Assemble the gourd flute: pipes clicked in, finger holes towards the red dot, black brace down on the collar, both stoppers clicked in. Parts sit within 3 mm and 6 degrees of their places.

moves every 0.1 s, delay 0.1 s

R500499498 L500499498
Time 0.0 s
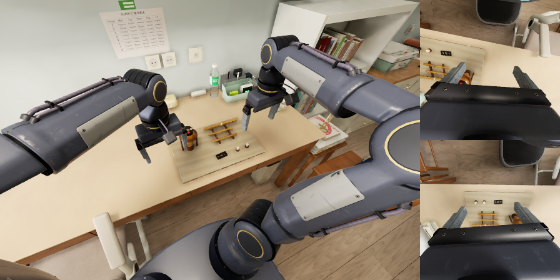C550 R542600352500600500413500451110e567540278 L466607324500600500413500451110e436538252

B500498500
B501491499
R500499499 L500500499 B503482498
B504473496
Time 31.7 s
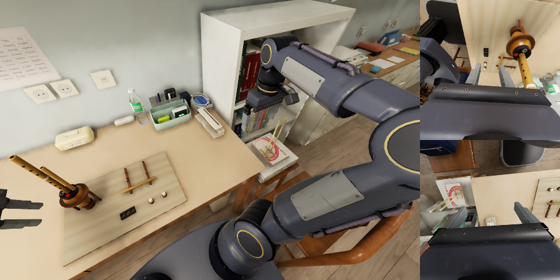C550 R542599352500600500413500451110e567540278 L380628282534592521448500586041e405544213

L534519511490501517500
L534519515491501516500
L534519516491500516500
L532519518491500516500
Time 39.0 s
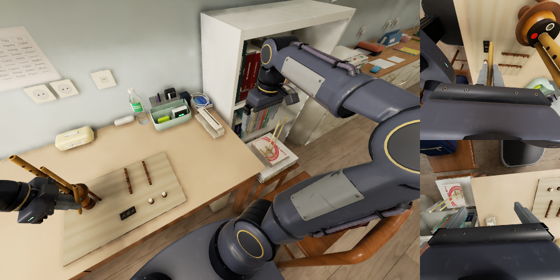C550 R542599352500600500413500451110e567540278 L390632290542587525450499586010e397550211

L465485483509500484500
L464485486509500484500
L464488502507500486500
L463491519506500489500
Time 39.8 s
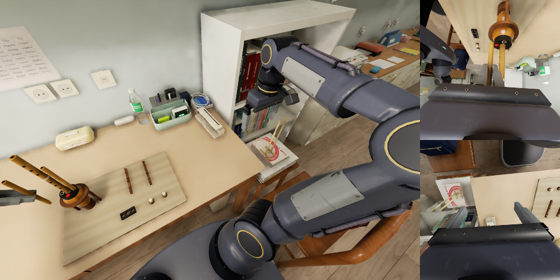C550 R542600352500600500413500451110e568540278 L364625301565566537450500587010e375572220

L504505515
L505504506
L503502501
hold
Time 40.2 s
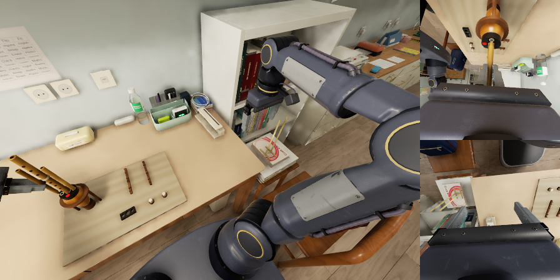C550 R542599352500600500413500451110e568540278 L365627305564567537450500587010e374574222

hold
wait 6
L502499500
hold
hold
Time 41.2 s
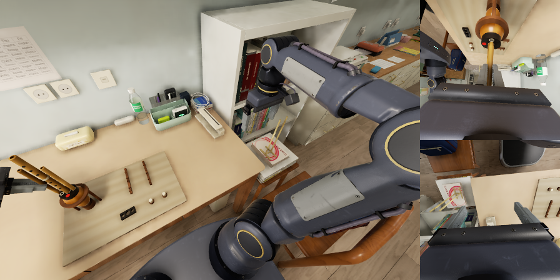C550 R542599352500600500413500451110e568540278 L365627306564567537450500587010e374574222

hold
L501500499
L502501500
L502502500
L501503499
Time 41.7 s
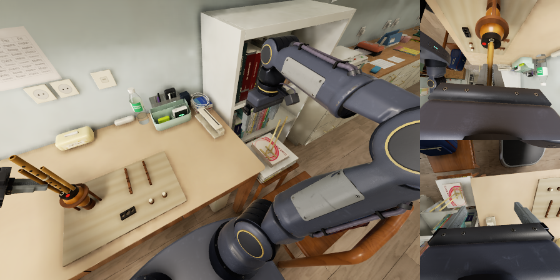C550 R542599352500600500413500451110e568540278 L365628306564567537450500587010e374574222

L501504499
L501505499
L501505499
L500504499
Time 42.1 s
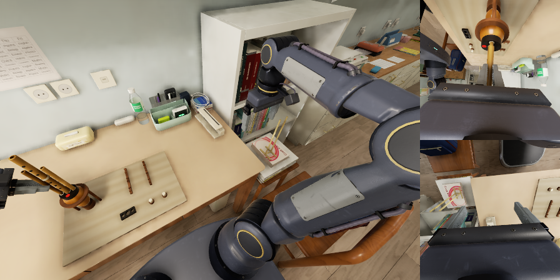C550 R542599352500600500413500451110e568540278 L365630306564567537450500586010e374574222

L501504500
L501504500
L501504499
L501504499
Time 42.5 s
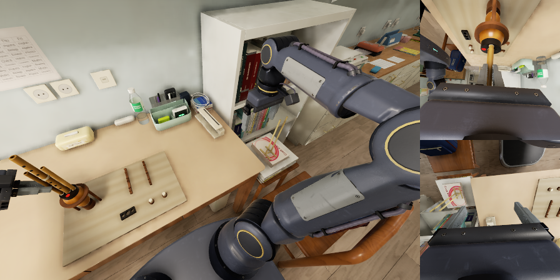C550 R542599352500600500413500451110e567540278 L365632306564567538450500586010e373575222

L501499499
hold
hold
hold
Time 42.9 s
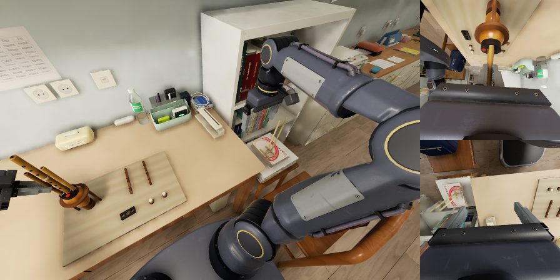C550 R542599352500600500413500451110e567540278 L365632306564567537450500587010e373575222

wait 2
L500501499
L500504499
L500506499500500501500
L501508499
L501510500
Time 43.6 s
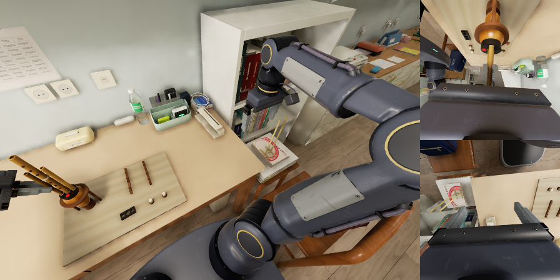C550 R542600352500600500413500451110e567540278 L365632306564567538450499587010e373576222

L501512500
L501512499498499501500
hold
hold
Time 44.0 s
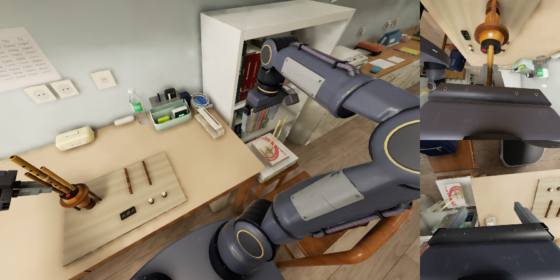C550 R542600352500600500413500451110e567540278 L365632306564566538450499586010e372576222

L500506500499500501500
L501501500499500500526
L501500500
hold
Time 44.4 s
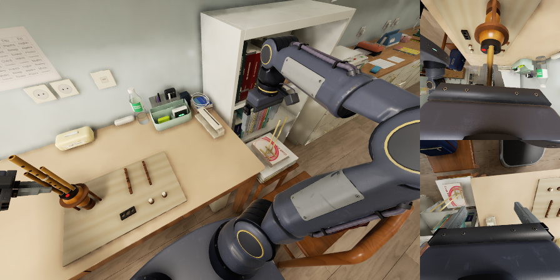C550 R542599352500600500413500451110e567540278 L365632306565566538449500586017e373576222

hold
hold
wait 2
L501499499
hold
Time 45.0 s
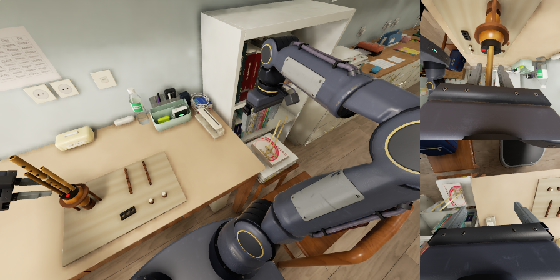C550 R542599352500600500413500451110e568540278 L365632306564567538449500586036e373575222

hold
hold
L495493496
L489486491
L486481483499500502500
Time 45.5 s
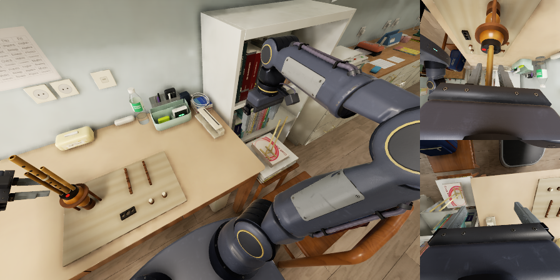C550 R542599352500600500413500451110e568540278 L363630304564567538449500586036e373575222

L490480475498500504500
L506487465496500508500
L525499460493500512500
L535506461491500514500
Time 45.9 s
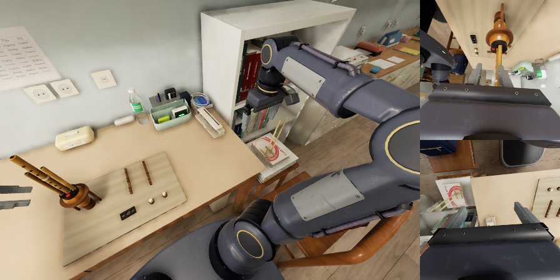C550 R542599352500600500413500451110e568540278 L365625291556576533449499586036e383563213

L536510467490499515500
L535514478490499516500
L533517489490500516500
L531520499490500515500
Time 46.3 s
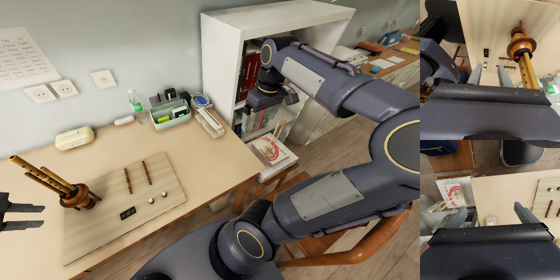C550 R542599352500600500413500451110e567540278 L381632281533592520448500586036e401547210

L531522505490499515500
L530522509490499516500
L528520509490500516500
L526520509491500515500
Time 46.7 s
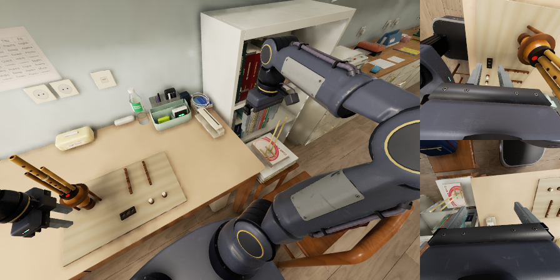C550 R542599352500600500413500451110e567540278 L393641284513599507447501585036e403545214

L524520510491499515506
L522519511490499516500
L520518512490499516510
L518518512491499516500
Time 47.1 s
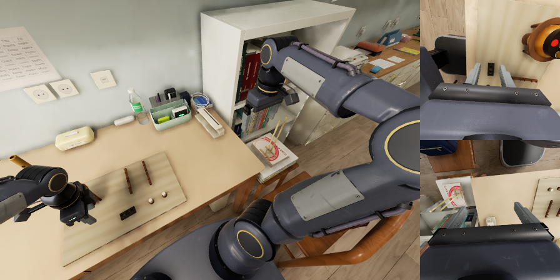C550 R542599352500600500413500451110e567540278 L402649289490599492447501585046e397549229

L516517512491499516504
L516517512491499516500e497520559
L516519512491499516500
L514524511492499514500
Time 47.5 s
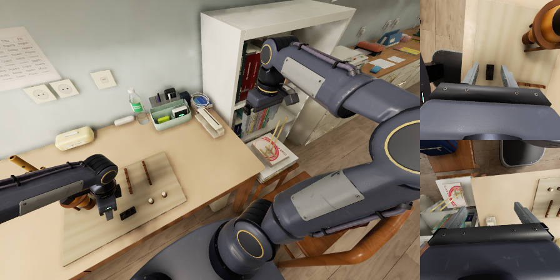C550 R542600352500600500413500451110e567540278 L410659296464590476445500584050e396557254

L511527508494499511500
L508524505496499507500
L504517503498500504503
L502510500499500502500
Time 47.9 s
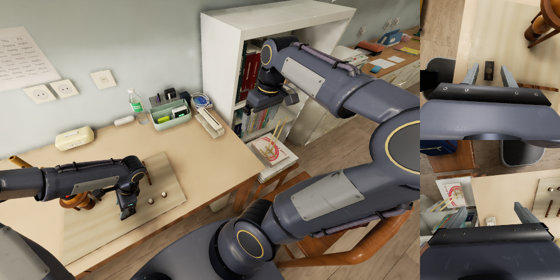C550 R542600352500600500413500451110e567540277 L413668298456585471445500583050e399566271

hold
hold
hold
hold
hold
